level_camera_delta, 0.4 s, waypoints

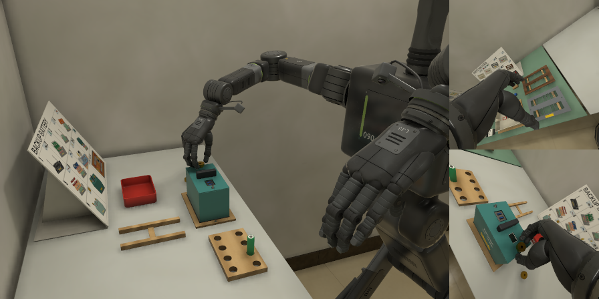R -77 503 997, 1 100 1, -65 1 -76, 32, tips 15 23 124, 24 70 125, 6 70 126, -10 41 66, -21 40 59. L 184 287 395, 0 100 0, 91 0 42, 96, tips 15 12 123, 21 -106 124, 4 -106 125, -13 -107 122, -28 -104 102. Base. Camera 627, 0 42 91, 100 0 0

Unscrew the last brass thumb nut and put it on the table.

R499500500500577501501t500500500i500500500m500500500r500500500l500499501 L500500500500500500500 B500500500
